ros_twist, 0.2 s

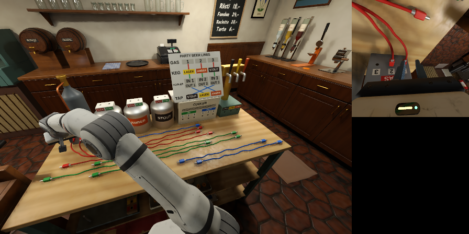R 592 587 893, 41 36 -84, -45 88 16, 27. Base. Camera 8 128 1396, 78 -20 -60, -24 -97 0

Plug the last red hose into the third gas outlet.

twist: {linear: {x: -0.086, y: 0.008, z: 0.005}, angular: {x: -0.10, y: -0.13, z: 1.15}}
gripper: {position: 0.027}
cmd_vel: {linear: {x: 0.000, y: 0.000}, angular: {z: 0.00}}
